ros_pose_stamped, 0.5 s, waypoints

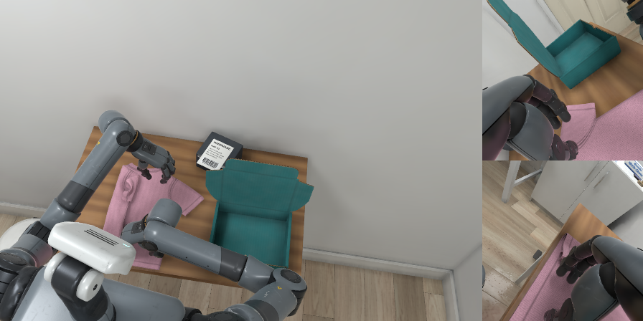R 371 87 37, 2 -12 -99, -12 98 -12, 47, tips 17 15 123, 26 78 124, 6 79 124, -15 78 121. L 569 105 131, -1 0 -100, -13 99 0, 26, tips 17 -25 123, 25 -68 124, 6 -68 124, -15 -68 121. Base. Camera -161 -246 1323, 59 8 -81, 24 -97 8
right_pose: {position: {x: 0.3708, y: 0.0871, z: 0.0369}, orientation: {x: -0.062, y: 0.996, z: -0.061, w: 0.007}}
right_gripper: {position: 0.0471}
right_thumb: {thumb_x: 0.0171, thumb_y: 0.0148, thumb_z: 0.1234}
right_index: {index_x: 0.0264, index_y: 0.0778, index_z: 0.1243}
right_middle: {middle_x: 0.0056, middle_y: 0.0789, middle_z: 0.1244}
right_ring: {ring_x: -0.0154, ring_y: 0.0783, ring_z: 0.1208}
left_pose: {position: {x: 0.5693, y: 0.1054, z: 0.1307}, orientation: {x: 0.066, y: -0.998, z: 0.002, w: 0.005}}
left_gripper: {position: 0.0262}
left_thumb: {thumb_x: 0.0167, thumb_y: -0.0252, thumb_z: 0.1233}
left_index: {index_x: 0.0254, index_y: -0.0677, index_z: 0.1243}
left_middle: {middle_x: 0.0056, middle_y: -0.0683, middle_z: 0.1245}
left_ring: {ring_x: -0.0145, ring_y: -0.0685, ring_z: 0.1210}
base: {forward: 0.0000, left: 0.0000, turn_left: 0.000}

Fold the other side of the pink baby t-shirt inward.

right_pose: {position: {x: 0.3698, y: 0.0812, z: 0.0401}, orientation: {x: -0.062, y: 0.997, z: -0.048, w: 0.007}}
right_gripper: {position: 0.0334}
right_thumb: {thumb_x: 0.0172, thumb_y: 0.0256, thumb_z: 0.1225}
right_index: {index_x: 0.0264, index_y: 0.0726, index_z: 0.1243}
right_middle: {middle_x: 0.0056, middle_y: 0.0749, middle_z: 0.1244}
right_ring: {ring_x: -0.0151, ring_y: 0.0714, ring_z: 0.1208}
left_pose: {position: {x: 0.5727, y: 0.0914, z: 0.1117}, orientation: {x: 0.066, y: -0.998, z: 0.002, w: 0.005}}
left_gripper: {position: 0.0287}
left_thumb: {thumb_x: 0.0168, thumb_y: -0.0251, thumb_z: 0.1233}
left_index: {index_x: 0.0254, index_y: -0.0697, index_z: 0.1243}
left_middle: {middle_x: 0.0056, middle_y: -0.0693, middle_z: 0.1245}
left_ring: {ring_x: -0.0148, ring_y: -0.0688, ring_z: 0.1207}
